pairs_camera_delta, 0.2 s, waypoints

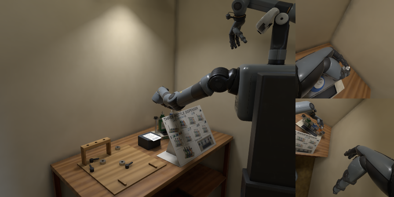R 540 -322 1209, 36 93 3, -11 1 99, 96, tips 17 -13 122, 29 106 123, 6 107 125, -18 107 121. L 254 68 1636, 91 41 -2, 2 -8 -100, 0, tips 17 -35 123, 24 -58 125, 6 -45 64, -14 -43 56. Base. Camera 653, -1 -97 -23

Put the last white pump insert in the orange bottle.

R: position x=+0 y=+0 z=+0 rotation rx=+0.4 ry=+0.5 rz=+0.5 thumb thumb_x=+0 thumb_y=+0 thumb_z=+0 index index_x=+0 index_y=+0 index_z=+0 middle middle_x=+0 middle_y=+0 middle_z=+0 ring ring_x=+0 ring_y=+0 ring_z=+0 | L: position x=+0 y=+27 z=+6 rotation rx=-0.1 ry=-0.1 rz=+0.1 grip=+1 thumb thumb_x=+3 thumb_y=-10 thumb_z=-3 index index_x=-1 index_y=+11 index_z=-4 middle middle_x=+0 middle_y=+0 middle_z=+0 ring ring_x=+0 ring_y=+0 ring_z=+0 | base forward=+0 left=+0 turn_left=+0.0
